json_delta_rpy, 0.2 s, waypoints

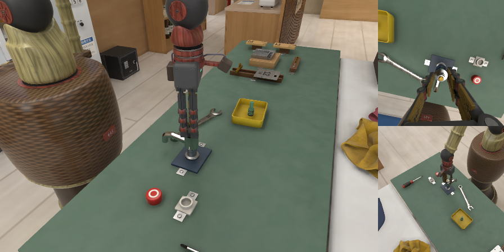R 502 -33 934, -1 0 -100, 19 -98 0, 35. Camera 695 -522 1302, -31 76 -58, 94 35 -4

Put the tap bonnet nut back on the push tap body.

{"arm": {"position": {"x": 0.6, "y": -0.4, "z": -1.1}, "rotation": {"roll": -0.4, "pitch": -0.2, "yaw": -1.3}, "grip": 0.35}}
